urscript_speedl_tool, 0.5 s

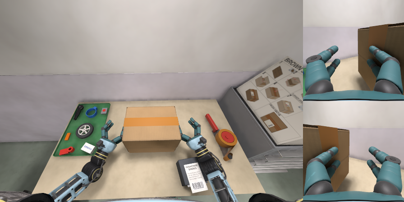R 181 550 300, -41 -13 90, 91 -6 40, 70, tips 19 -43 131, 19 43 131, -19 43 131, -19 -43 131. L -184 551 288, 35 -13 93, 94 5 -35, 70, tips 19 43 131, 19 -43 131, -19 -43 131, -19 43 131. Base. Head 0 50. Camera 731, 0 76 65, 100 0 0

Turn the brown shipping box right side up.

speedl(in_tool([0.000, 0.000, 0.000, 0.00, 0.00, 0.00]), a=5) # right
rq_move(74) # right
set_thumb([0.000, 0.000, 0.000]) # right
set_index([0.000, 0.000, 0.000]) # right
set_middle([0.000, 0.000, 0.000]) # right
set_ring([0.000, 0.000, 0.000]) # right
speedl(in_tool([0.000, 0.000, 0.000, 0.00, 0.00, 0.00]), a=5) # left
rq_move(72) # left
set_thumb([0.000, 0.000, 0.000]) # left
set_index([0.000, 0.000, 0.000]) # left
set_middle([0.000, 0.000, 0.000]) # left
set_ring([0.000, 0.000, 0.000]) # left
set_base([0.000, 0.011, -0.004])
set_head([0.00, 0.00])
